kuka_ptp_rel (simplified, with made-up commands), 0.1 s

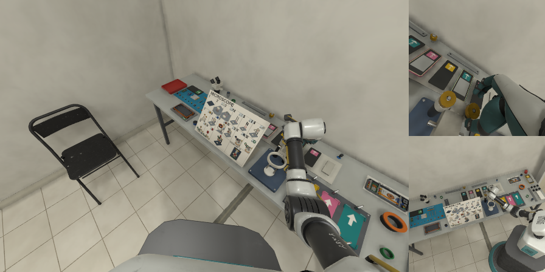R joints 31 15 71 -12 -73 41, 580 -424 185, 1 -1 -100, 70 -71 2, 53, tips 15 11 124, 24 79 125, 7 79 125, -10 41 59, -22 40 55. Torso joints 444. Base. Camera 70 4 783, 65 7 -76, 10 -99 0

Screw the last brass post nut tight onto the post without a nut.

PTP_REL {A1 1.08, A2 -0.20, A3 -1.63, A4 -0.28, A5 0.61, A6 -0.04}
GRIP(42.1)
SET_thumb({thumb_x 0.1, thumb_y 1.2, thumb_z -0.2})
SET_ring({ring_x 0.0, ring_y 1.1, ring_z 2.5})
SET_little({little_x 0.2, little_y -0.6, little_z 1.0})
